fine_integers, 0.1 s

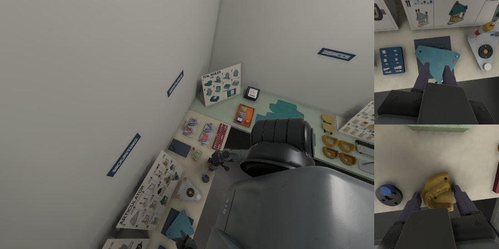R 94 -309 21, 0 0 -100, 5 -100 0, 75. L 129 148 146, 41 -11 -91, -26 -96 0, 32. Base. Camera 188 -58 1019, 21 -43 -88, -90 -43 0
9445,-30866,2104,31385,725,5,7463,12870,14789,14586,29860,-4009,6626,3185,0,0,0

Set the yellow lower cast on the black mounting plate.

9463,-30843,2109,31387,676,-1,3463,12865,14790,14587,29860,-4008,6625,3185,-15,-15,3
